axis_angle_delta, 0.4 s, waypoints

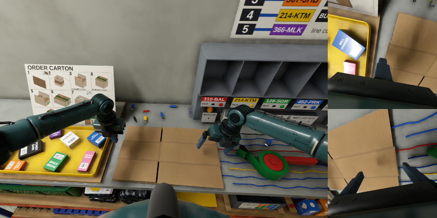R 486 -205 63, 1 24 -97, -8 -97 -24, 110. L 523 211 71, 0 0 -100, -9 -100 0, 0. Base. Head 0 44. Camera 112 0 655, 72 0 -70, 0 -100 0

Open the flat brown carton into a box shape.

right position: 0.0 0.0 -0.1; rotation: -0.17 -0.97 -0.17 0.2
left position: 0.0 0.2 -2.1; rotation: -0.80 0.60 0.01 0.1; gripper: 0.0
base: 0.0 0.0 0.0
